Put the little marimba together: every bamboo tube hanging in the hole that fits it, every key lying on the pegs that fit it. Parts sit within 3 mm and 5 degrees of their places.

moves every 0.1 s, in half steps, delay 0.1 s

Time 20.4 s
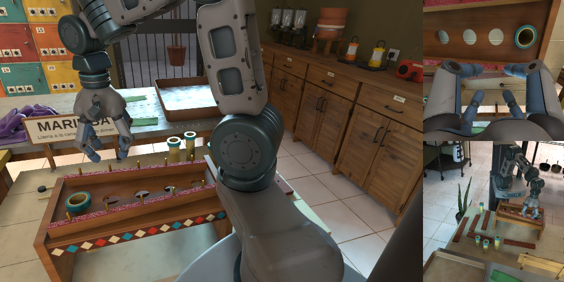C529 R435583382499600501411499546063t500459657i542500657m500541657r459500657e496491353

R549514607
R549514605
R550514605
R550514605
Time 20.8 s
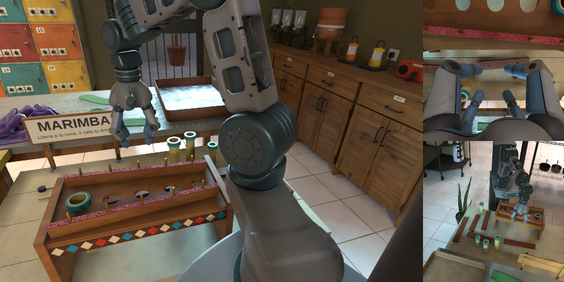C529 R445586404500600500411500546063t500459657i542500657m500541657r459500657e498493362

R551514606
R549514607
R549516605500500500500
R545526598e508536562
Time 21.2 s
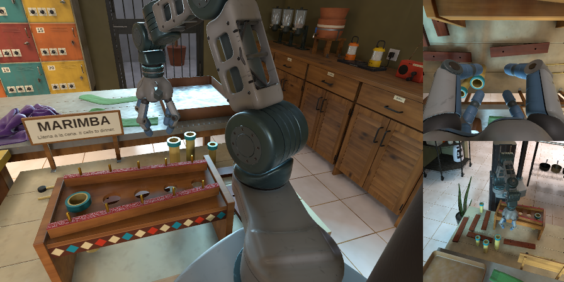C529 R456589426500600500411500546063t500459657i542500657m500541657r459500657e499498373

R539540583
R528548558
R513548529
R501538508
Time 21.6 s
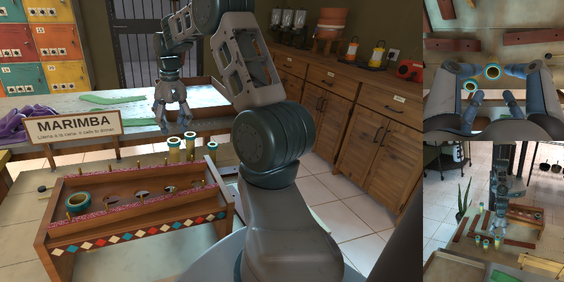C529 R463597442500600500411500546063t500459657i542500657m500541657r459500657e500505385

hold
R499504498
hold
hold
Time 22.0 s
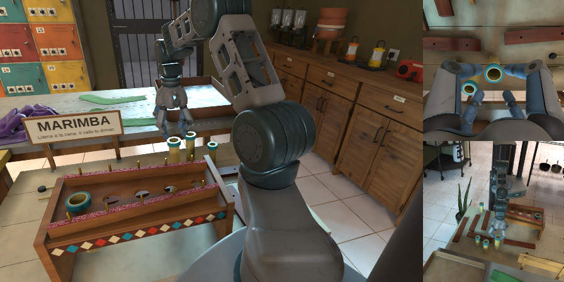C529 R463601442500600500411500546063t500459657i542500657m500541657r459500657e500507387

R499522498
R499544498
R497546499
R498534501
